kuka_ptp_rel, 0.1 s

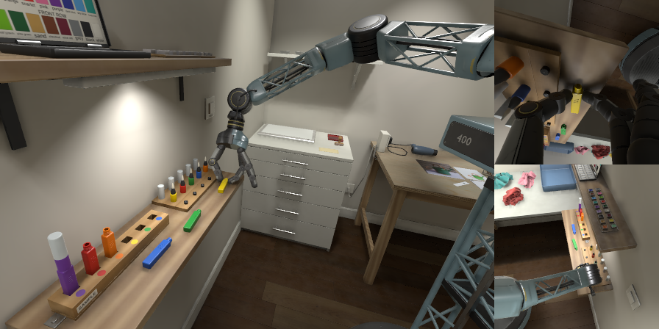R joints 71 81 57 83 132 -52 -5, 690 -366 24, 13 37 -92, -99 12 -9, 15, tips 0 -19 175, 30 106 171, 0 19 177, -30 107 171. Torso joints 691. Base. Camera 646 447 443, -3 -91 -41, -100 0 7

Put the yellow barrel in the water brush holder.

PTP_REL {A1 0.10, A2 -0.25, A3 0.12, A4 0.20, A5 0.08, A6 -0.09, A7 0.09}
GRIP(0.3)
SET_index({index_x 0.0, index_y -1.9, index_z 0.2})
SET_ring({ring_x 0.0, ring_y -1.9, ring_z 0.3})
